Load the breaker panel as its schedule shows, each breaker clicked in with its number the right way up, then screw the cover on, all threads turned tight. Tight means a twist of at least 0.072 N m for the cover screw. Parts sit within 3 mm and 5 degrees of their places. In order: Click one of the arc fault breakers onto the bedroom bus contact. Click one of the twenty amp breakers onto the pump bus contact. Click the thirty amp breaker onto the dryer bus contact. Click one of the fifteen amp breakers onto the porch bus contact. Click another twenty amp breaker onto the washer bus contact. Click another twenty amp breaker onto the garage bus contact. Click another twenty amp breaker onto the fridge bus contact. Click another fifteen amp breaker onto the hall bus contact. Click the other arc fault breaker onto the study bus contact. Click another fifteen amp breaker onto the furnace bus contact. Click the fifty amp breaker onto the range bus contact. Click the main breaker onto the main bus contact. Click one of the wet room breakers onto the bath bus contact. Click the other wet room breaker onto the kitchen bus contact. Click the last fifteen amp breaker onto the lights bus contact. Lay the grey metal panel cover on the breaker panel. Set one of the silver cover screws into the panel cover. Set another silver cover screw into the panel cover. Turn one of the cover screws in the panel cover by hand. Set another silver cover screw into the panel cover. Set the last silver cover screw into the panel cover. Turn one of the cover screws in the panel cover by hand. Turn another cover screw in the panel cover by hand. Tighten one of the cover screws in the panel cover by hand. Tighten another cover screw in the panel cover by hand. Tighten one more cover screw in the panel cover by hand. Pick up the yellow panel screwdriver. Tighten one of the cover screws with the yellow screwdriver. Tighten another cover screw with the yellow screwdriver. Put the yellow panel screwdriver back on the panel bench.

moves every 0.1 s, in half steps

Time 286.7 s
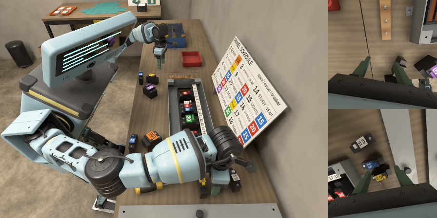C543 R540654324501600500491500400065e464611311 L493652518500600499475499403065e434624558

L495506510501492502500
hold
hold
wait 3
R501500502
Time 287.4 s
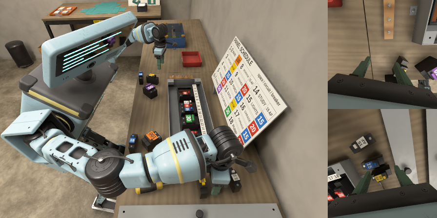C543 R540654324501600500491500400065e464611311 L493653518500600500476500403065e433624558

hold
hold
hold
B500499502
B500494506
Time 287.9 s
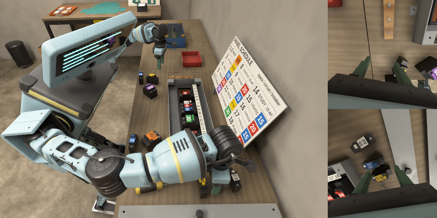C543 R540654324501600500491500400065e465611311 L492653518500600500476500403065e433624558

B500488512
B500482518
B501476523
B501471528
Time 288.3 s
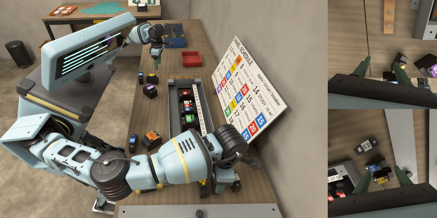C543 R543654325501600500495500400065e469611308 L488653517500600500480500402065e425624554

B501468531
B502466534
B502465535
B502465535
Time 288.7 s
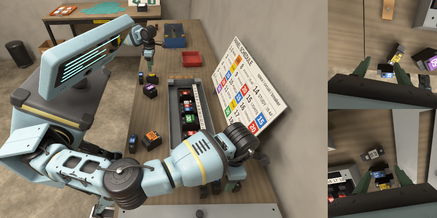C543 R551654327501600500506500400065e479611303 L475653512500600500491500400065e410624543

B501466533
B501468531
B501472528
B501477523
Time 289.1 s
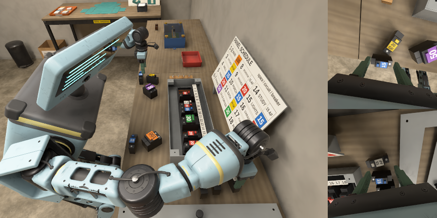C543 R558654329501600501516501401065e488611299 L465653506500600500500500400065e398624531

B501482517
B501488512
hold
hold
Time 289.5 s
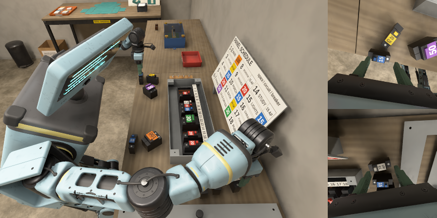C543 R561654330501600501519501402065e492611298 L462653503500600500504500400065e393624526

hold
hold
hold
hold
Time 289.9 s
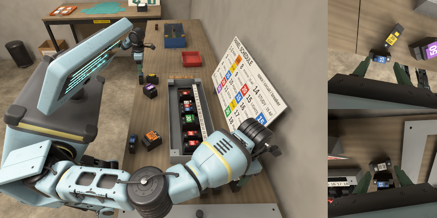C543 R561654331501600501519500402065e492611298 L462653504500600500504500400065e393624526

hold
R503504508498498501489 L496506509500498500489
R504512514 L494512516502496499500
R503526512 L494526513
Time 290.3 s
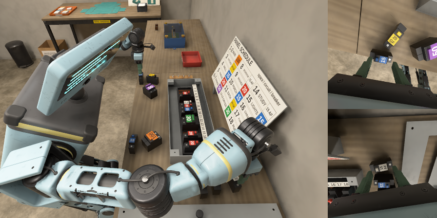C543 R561655332500600500520500402054e493612300 L461654506500600500505500400054e392625526

R502534506 L498538504
R500534500 L499536498
R500528500 L499528498
R500516500 L500514500
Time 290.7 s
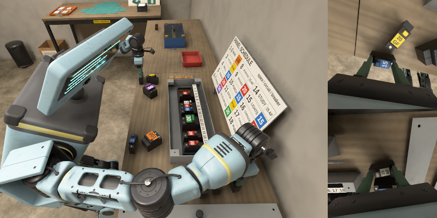C543 R562662333500600500520500402054e493615299 L461661506500600501505501400054e389627526

hold
L500500500
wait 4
R502500499
hold
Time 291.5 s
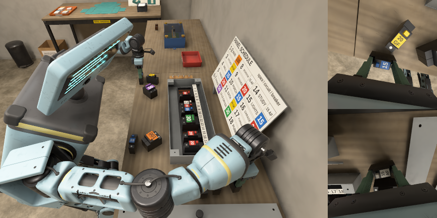C543 R562662332500600500520500402054e493616299 L461662506500600501505501400054e389627526

hold
hold
R500498500500500500478 L500500500500500500478
L500498500
R500496500
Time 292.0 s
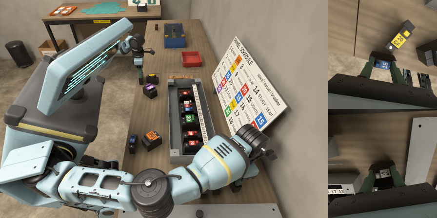C543 R562662332500600500520500402043e493616299 L461662506500600501505501400044e389627526

L500496500
R500496500 L500496500
R500496500 L500496500
R500490500 L500492500
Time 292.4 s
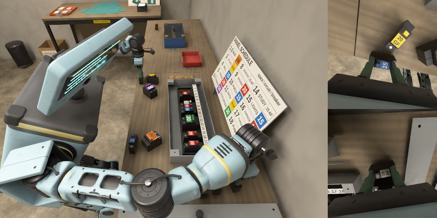C543 R562662332500600500520500402043e493615299 L461661506500600501505501400043e389627526

R498484501 L500484500
R498466504500502500500 L500464500
R495446510500506500500 L503442498500502500500
R483426530500526500500 L523420483500514500500
